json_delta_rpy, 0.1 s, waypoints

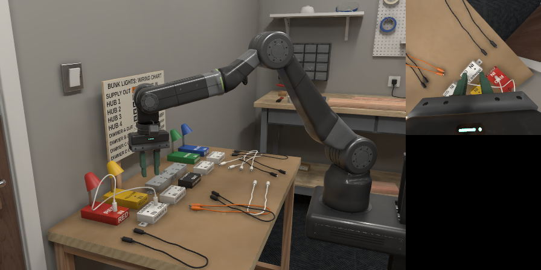R 608 325 177, -1 3 -100, 69 72 1, 27. Base. Camera 81 1183 567, 37 -89 -27, -92 -38 -1

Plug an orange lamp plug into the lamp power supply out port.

{"arm": {"position": {"x": -9.5, "y": -11.2, "z": 1.2}, "rotation": {"roll": 4.5, "pitch": 5.5, "yaw": -3.9}}, "base": {"forward": -0.2, "left": -0.2, "turn_left": 0.0}}
